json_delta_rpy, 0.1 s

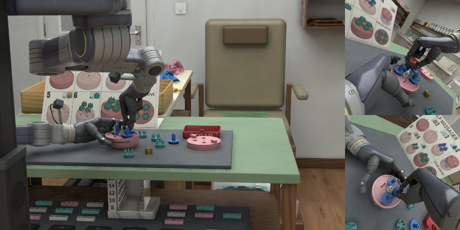R 558 -169 80, 4 2 -100, 79 62 4, 0, tips 15 37 124, 16 58 126, 7 45 63, -10 42 56, -22 42 51. L 538 -137 52, -12 -96 -26, -97 17 -18, 96, tips 15 21 118, 21 -115 119, 4 -115 120, -12 -116 116, -28 -111 97. Base. Camera -1136 -505 485, 97 12 -22, 12 -99 -1

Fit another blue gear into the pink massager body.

{"right": {"position": {"x": 0.0, "y": -0.3, "z": -0.9}, "rotation": {"roll": 0.0, "pitch": 0.0, "yaw": 3.9}}}
